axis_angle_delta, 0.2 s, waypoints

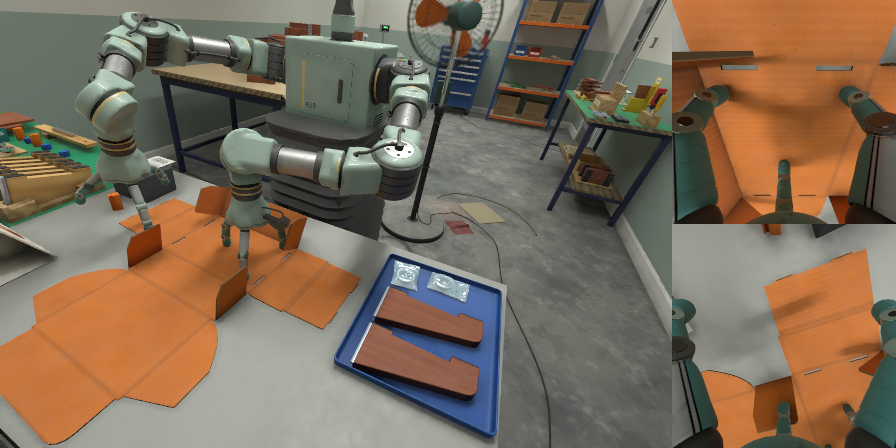R 577 -210 80, -7 -21 -97, -66 74 -11, 142, tips 0 -100 135, 86 50 135, -87 50 135. L 499 64 16, 0 0 -100, 86 51 0, 133, tips 0 74 147, 65 -37 146, -64 -37 147. Base. Camera 917 475 476, -75 -37 -55, -49 87 8

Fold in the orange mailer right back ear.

right position: 3.4 4.2 -1.0; rotation: -0.34 0.07 0.94 17.3; thumb: 0.0 1.5 0.8; index: -1.8 -1.1 1.0; middle: 1.4 -0.8 0.8
left position: -0.3 0.1 -1.8; rotation: 0.87 0.27 -0.42 1.1; gripper: 13.1; thumb: 0.0 0.0 0.1; index: -0.1 -0.1 0.1; middle: 0.1 0.0 0.1
base: 0.0 0.0 0.0
